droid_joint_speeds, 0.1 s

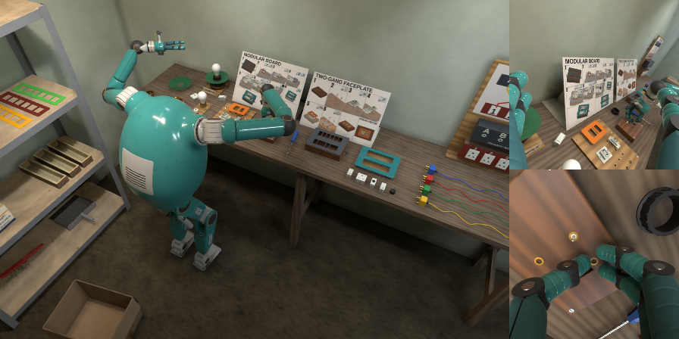R joints 77 67 -59 102 79 -89 80, 504 -270 869, 6 -5 -100, 87 -48 8, 6, tips 0 -12 145, 12 10 146, -12 12 147. L joints 30 62 27 116 108 -54 88, 501 281 1193, 64 -76 -7, -70 -62 35, 126, tips 0 75 145, 12 -74 147, -12 -74 147. Torso joints 445. Base. Camera -862 -991 2171, 58 35 -73, 51 -86 0

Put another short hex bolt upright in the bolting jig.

[0.00, 0.00, 0.00, 0.00, 0.00, 0.00, 0.00, 0.95, 0.000, 0.000, 0.000, 0.000, 0.000, 0.000, 0.000, 0.000, 0.000, 0.00, 0.00, 0.00, 0.00, 0.00, 0.00, 0.00, 0.00, 0.000, 0.000, 0.000, 0.000, 0.000, 0.000, 0.000, 0.000, 0.000, 0.000, 0.000, 0.000, 0.00]
